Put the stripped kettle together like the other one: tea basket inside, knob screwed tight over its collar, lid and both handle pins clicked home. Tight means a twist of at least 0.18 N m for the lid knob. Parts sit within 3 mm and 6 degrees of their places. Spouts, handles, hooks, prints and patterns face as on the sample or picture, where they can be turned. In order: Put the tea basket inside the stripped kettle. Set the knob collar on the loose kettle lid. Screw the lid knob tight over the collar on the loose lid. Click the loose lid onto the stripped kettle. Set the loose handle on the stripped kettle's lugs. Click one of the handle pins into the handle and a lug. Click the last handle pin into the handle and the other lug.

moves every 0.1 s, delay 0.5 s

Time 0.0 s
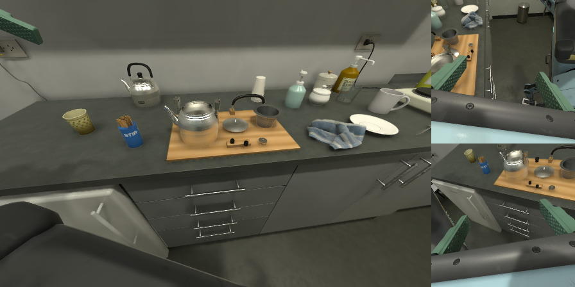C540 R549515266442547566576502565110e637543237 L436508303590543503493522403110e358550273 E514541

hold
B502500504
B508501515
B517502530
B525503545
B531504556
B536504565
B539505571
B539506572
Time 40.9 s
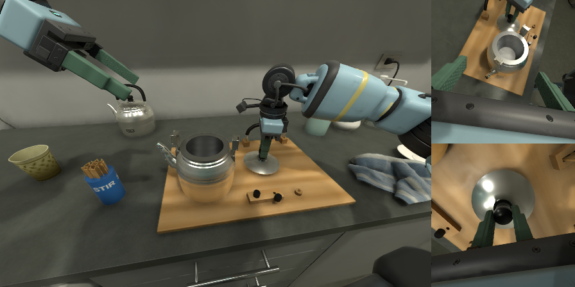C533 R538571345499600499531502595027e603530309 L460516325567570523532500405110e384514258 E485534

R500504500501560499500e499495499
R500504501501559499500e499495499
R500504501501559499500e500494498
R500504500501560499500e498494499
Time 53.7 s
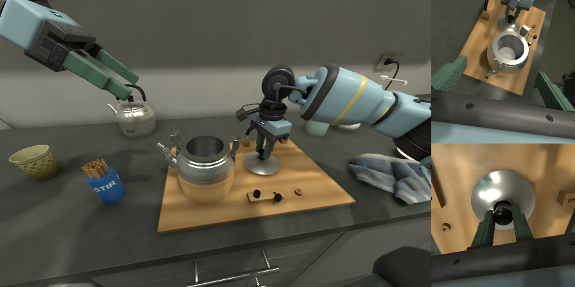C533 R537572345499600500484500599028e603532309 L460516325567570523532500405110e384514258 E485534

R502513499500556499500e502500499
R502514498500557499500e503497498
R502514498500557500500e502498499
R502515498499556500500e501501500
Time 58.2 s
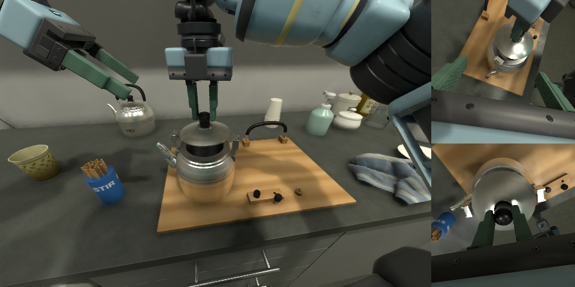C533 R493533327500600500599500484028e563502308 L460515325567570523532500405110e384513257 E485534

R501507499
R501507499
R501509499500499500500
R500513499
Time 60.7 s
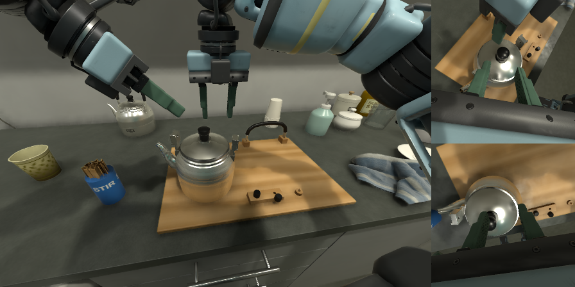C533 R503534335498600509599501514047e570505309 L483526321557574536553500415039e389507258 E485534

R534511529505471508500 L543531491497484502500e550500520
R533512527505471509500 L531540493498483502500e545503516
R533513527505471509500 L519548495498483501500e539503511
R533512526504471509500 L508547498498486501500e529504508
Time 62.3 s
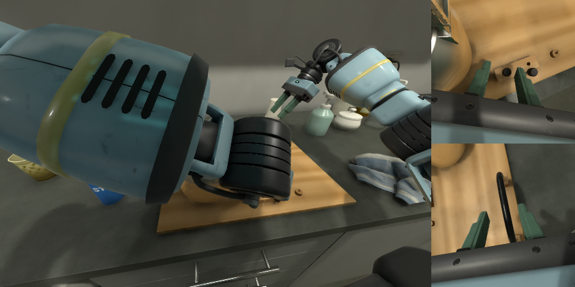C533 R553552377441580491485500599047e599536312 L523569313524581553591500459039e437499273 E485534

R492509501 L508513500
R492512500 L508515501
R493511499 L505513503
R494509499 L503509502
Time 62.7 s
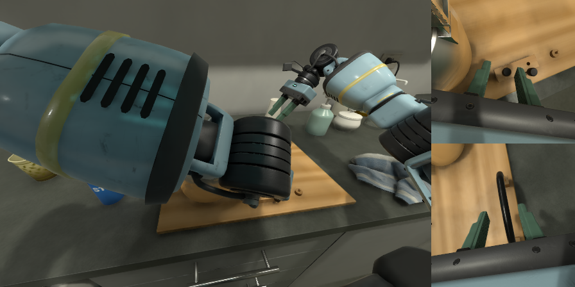C533 R553553377441581491485500599047e600537312 L523569313524581553591500459039e437499273 E485534

R495508499 L501506500
R497506500 L500503500
hold
hold
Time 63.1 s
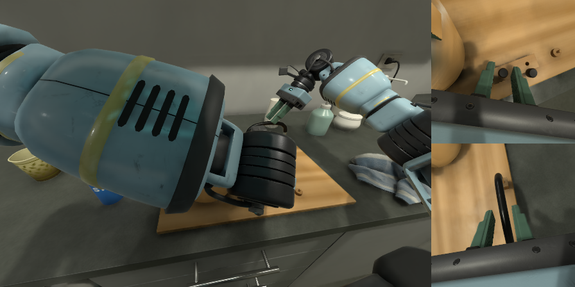C533 R550557377441581492486500599029e601539312 L525575314524581553591500459027e441502275 E485534

R500499500500500500471
hold
R500500500
hold
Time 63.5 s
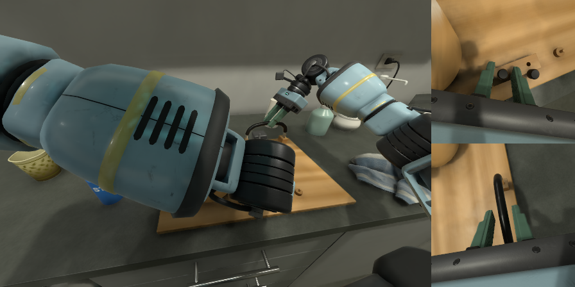C533 R548560377441580492486500599029e601540312 L526577314524581553591500459027e442502276 E485534

hold
hold
R500495500 L500500500501500500473
R500489500
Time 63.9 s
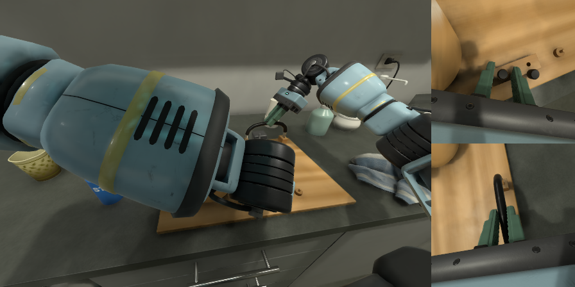C533 R548559377441580492486500599013e601540312 L526577314524581553591500459027e442503276 E485534

R499481499501500500500
R498475497
R494465491503501499500
R490458484505503499500e509480492
R487451478506504500500
R485448475506504500500
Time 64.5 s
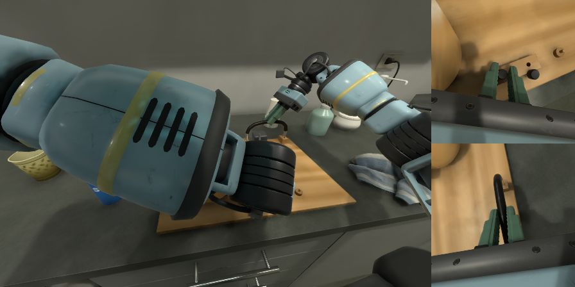C533 R548556377441580492486500599013e600538312 L526576314524581554591500459016e442502276 E485534

R484447473507504500500
R483449472507504500500
R481451469507505500500
R478456465507505499500
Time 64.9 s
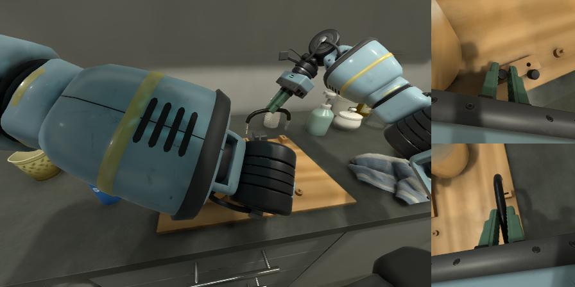C533 R545540371442582498489495599013e602530309 L526576314524581554591500459016e442502275 E485534

R475470458508504499500
R472485452508504500500e510490489
R472495450507504500500e510491489
R471499448506504500500
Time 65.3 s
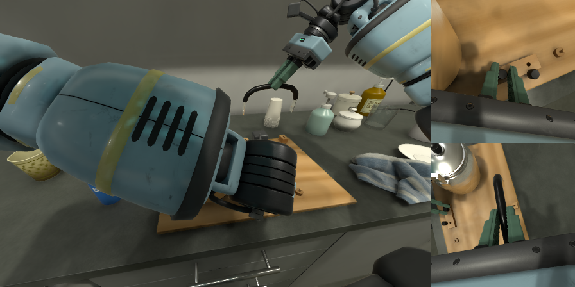C533 R538518359443581510495485599013e603521305 L526576314524581554591500459016e442502275 E485534

R470506449506504500500
R470512450507503500500
R472517450507503500500
R474518453506504500500
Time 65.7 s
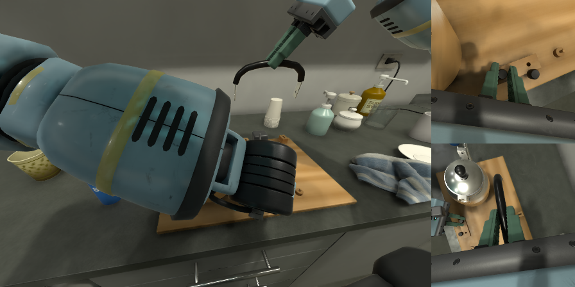C533 R529508343445581522501475597013e605516302 L526576314524581554591500459016e442502276 E485534

R479516463504503500500e490485497
R484512474503502500500
R492506487
R498502496
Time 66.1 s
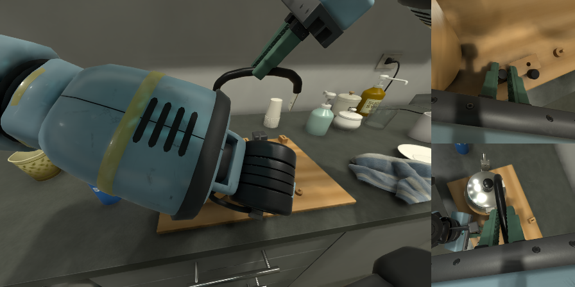C533 R516510321447578533507465593013e606512299 L526576314524581554591500459016e442502276 E485534

hold
hold
R503496503 L500495500
R506493506 L500490500
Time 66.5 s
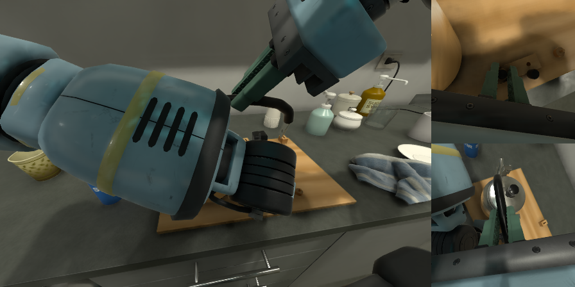C533 R506517304450576542512458590013e602506298 L526576314524581554591500459016e442502276 E485534

R508491507 L500488500
R508492507 L498489499
R505495505 L491492492e492490493
L482496483
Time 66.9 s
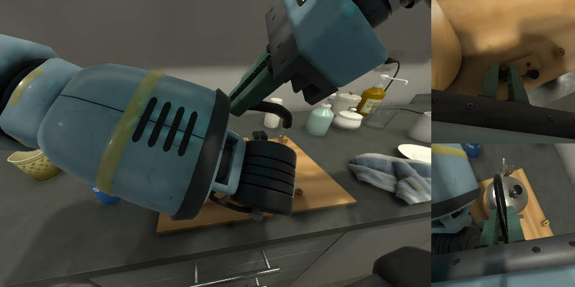C533 R506518304450576542512458590013e602506298 L526576314524581554591500459016e442502275 E485534

L474497476
R499500499 L469497473499499500500e469497494
L466496473497498499500e462503496
L463495474496497498500e458503492
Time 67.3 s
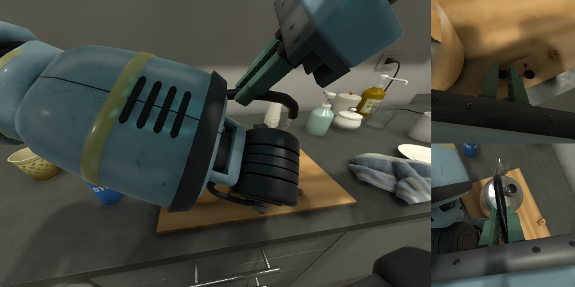C533 R509514306450576542511458590013e603507298 L525572314524581554591500459016e440501274 E485534

L457491476493494496500e451500484
L452488479490491493500e443503478
L454485489485487489500e441511477
L458484500480483486500
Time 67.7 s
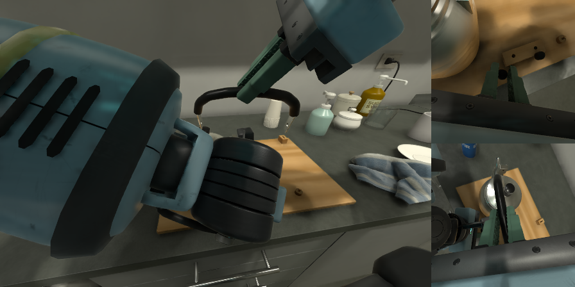C533 R509514307450576542511458590013e604507298 L514570303524581554592500460016e426497271 E485534

L465482510478481485500
L471483516478481485500
L475482518479481485500
L477482519479481484500
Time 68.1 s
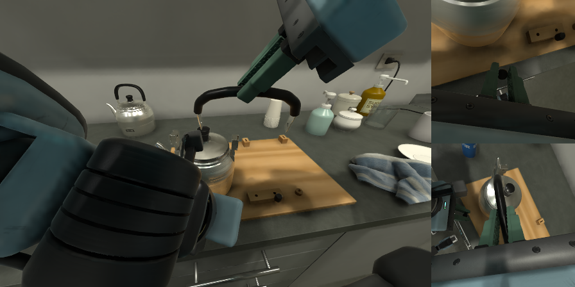C533 R509514307450576542511458590013e603507297 L497566294525584548594490468016e409498265 E485534

L478481521479481484500
L478480524479481484500
L479478525480482485500
L480476526480482485500
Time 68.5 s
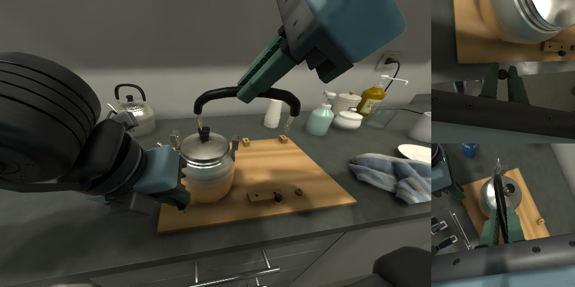C533 R509514307450576542511458590013e604507297 L482559297534589529593464501016e389507257 E485534

R499501499 L481474529479481485500
R498502498 L481473531479481485500
R497504497 L481471533479481484500e506502508
R496505497 L481470534480481484500
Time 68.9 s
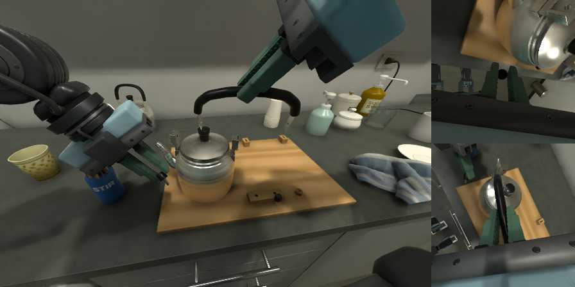C533 R509514307450576542511458590013e604507298 L472550306549586513577450540016e382515255 E485534

R495505496 L483472532481483486500
R495506495 L486475528483485488500
R496505496 L497483518489490492500
R497504497 L507492508495495496500
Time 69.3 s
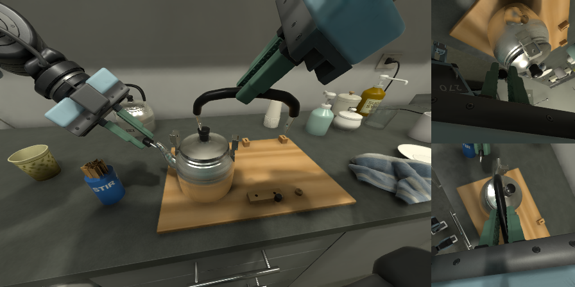C533 R509514306450576542512458590013e603507298 L463539318566575503550453573016e381519257 E485534

R498502497 L508497503
L503499501500499499500
L500500500
hold
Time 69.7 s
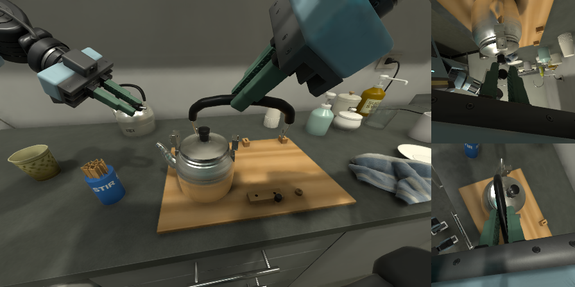C533 R507517304450576542512458590013e602506298 L455526333581559503517472594016e387519263 E485534

R499500502
R492501507502500500500
R483503513503500499500
R477504517503500499500
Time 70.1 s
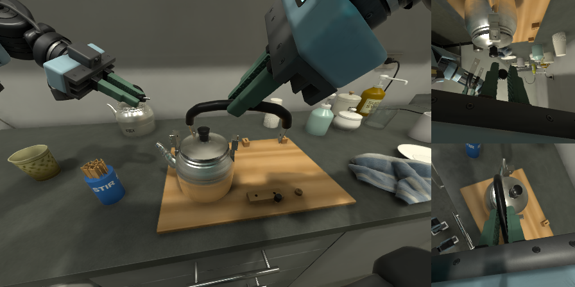C533 R506518304450576542512458590013e601506299 L457525334582557503514474596016e387519264 E485534

R475503518503500499500
R475503518503501499500e478494506
R477503517503501499500e480494505
R482504513503500499500
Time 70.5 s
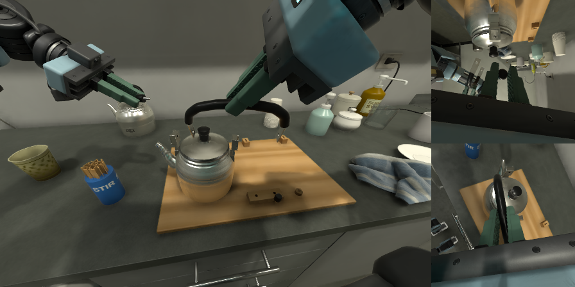C533 R503518306450575543511456589013e598506300 L457525334582557504514474596016e387519263 E485534

R488505509
R494507505501500500500
R498507502
R500507500
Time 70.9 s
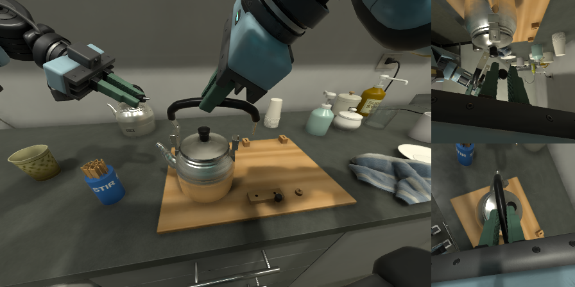C533 R493519313452575546511453588013e589503303 L458525334582557503514474596016e387519263 E485534

R500505500
R500504500
R501503500
R502502500
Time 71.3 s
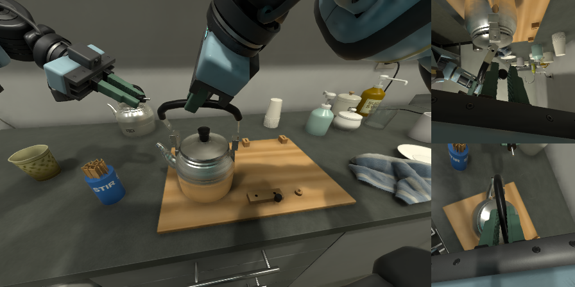C533 R489522317452574548511451586013e586504305 L457525334582557504514474596016e387519263 E485534

R503500499
R503500499500500501500
R503501499
R503502500500500502500
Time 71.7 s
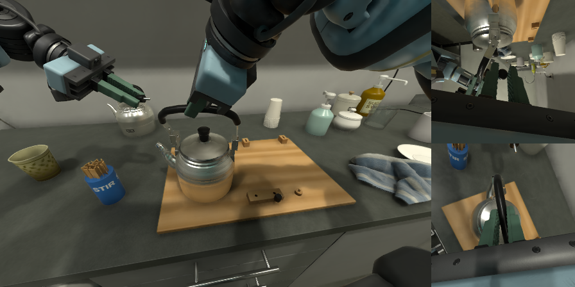C533 R488524317452574548511451586013e586505305 L457525334582557504514474596016e387519263 E485534

R503502500501500502500
R502502499501500502500
R501501499500500501500
R500499500497500501500
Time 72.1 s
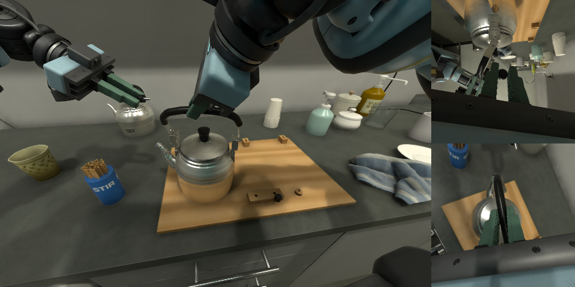C533 R489525317452573548511451586013e588506305 L457525334582557504514474596016e387519263 E485534

R500498502493500501500
R501498505489500502500
R502498508486500502500
R502498511483500502500
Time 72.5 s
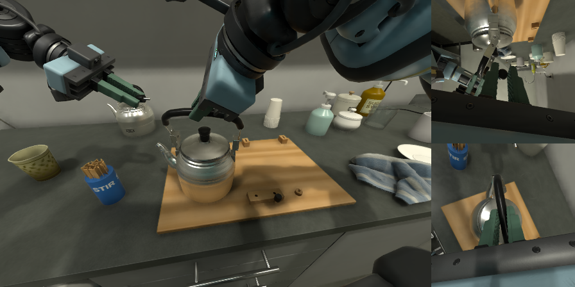C533 R490525317449571549513450586013e590507305 L457525334582557504514474596016e387519263 E485534

R502499513482501502500
R502501514482501502500
R501503513483501502500
R501504511486500501500
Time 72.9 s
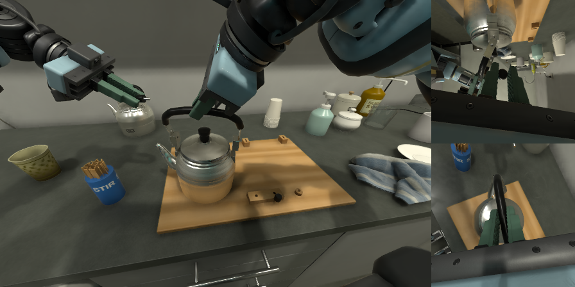C533 R491525318448575542513459590013e590509306 L457525334582557504514474596016e387519263 E485534

R501504508490500501500e499504502
hold
hold
R500499500500500500500
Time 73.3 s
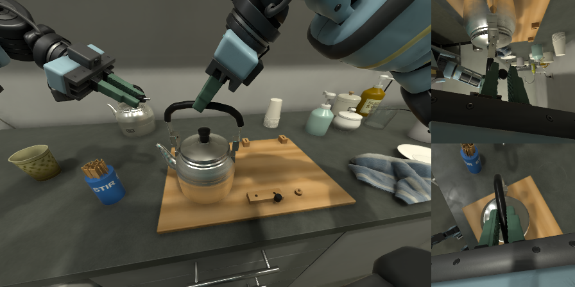C533 R492524323444581518515488598013e590515310 L457525334582557504514474596016e387519263 E485534

hold
hold
R500503500
R500506500
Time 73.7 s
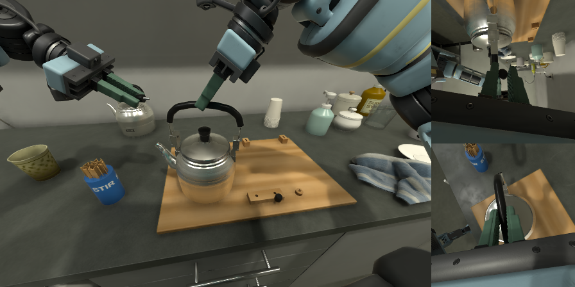C533 R492525326443582508515500599013e589516310 L457525334582557503514474596016e387519263 E485534

R500507500
R500506500
hold
R500501500500500500515
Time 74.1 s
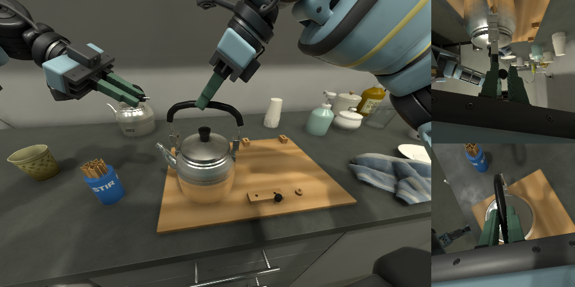C533 R492524326443582508515501599013e589516310 L458525334582557504514474596016e387519263 E485534

hold
hold
hold
hold
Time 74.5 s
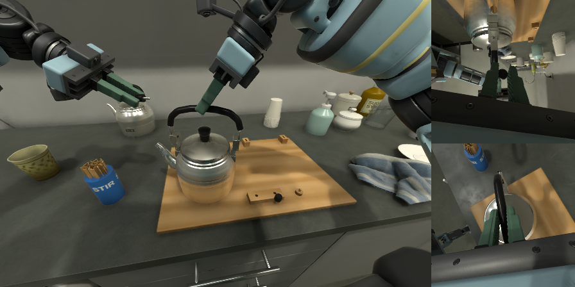C533 R492527326443582508515501599013e590517310 L458525334582557504514474596016e387519263 E485534

hold
R500490500 L502508497
R502481499500502500511 L503517494
R509482496500509500500 L503522493
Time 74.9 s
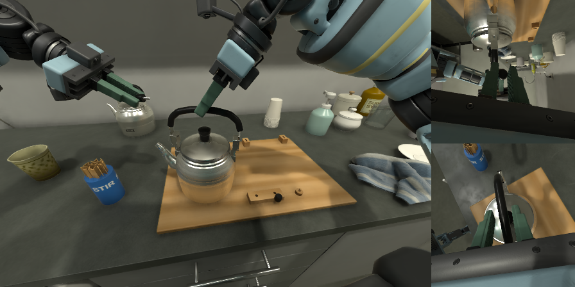C533 R492527326443582508515501599028e590517310 L458525334582557504514474596016e387519263 E485534

R517491493500518500500 L503522493
R526496491500525500500 L504521493
R531498490500528500500 L505519494
R532499489500530500500 L506515496500501500500
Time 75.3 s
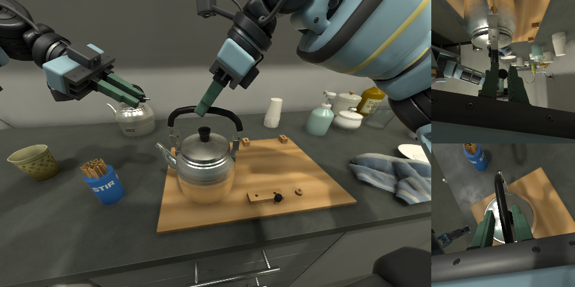C533 R492524326443582508515501599028e589515310 L458527333582557504514474596016e385520262 E485534

R532500488500530500500e519486480 L506511499
R532500488500530500500e514489484 L504506500
R531502488499530500500e508494491
R526510491499530500500
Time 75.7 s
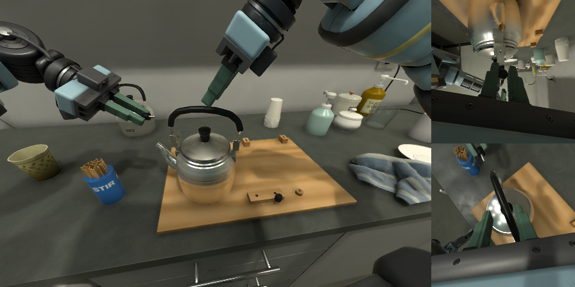C533 R499521323447582521537501593039e595512306 L459535331582557504514474596016e382524261 E485534

R521517493499530500500
R517524495499530499500
R515527495500530500500
R514530495500531500500
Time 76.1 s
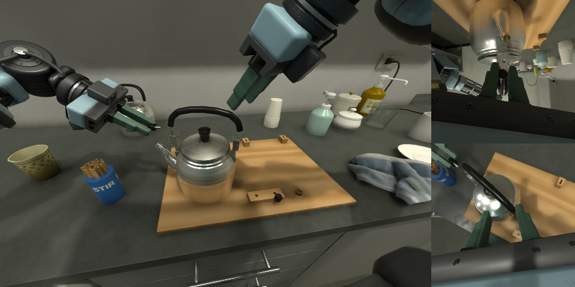C533 R512521318461582542574501567039e603507298 L462540330582557503515474595016e382526261 E485534

R514531495499531500500e486490501
R512531495499530500500
R512531494500530501500 L500500500
R512532494500530501500
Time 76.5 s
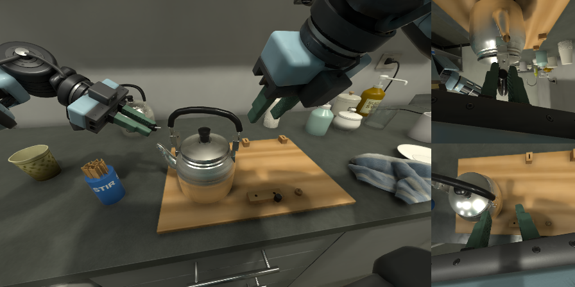C533 R523530315486583554597501523039e603504296 L461541330582557503515474595016e382526261 E485534

R513533494499530500500e482496506
R512532494499530500500e482494504
R511531493500529501500e483497505
R510529493500526501500 L500500500
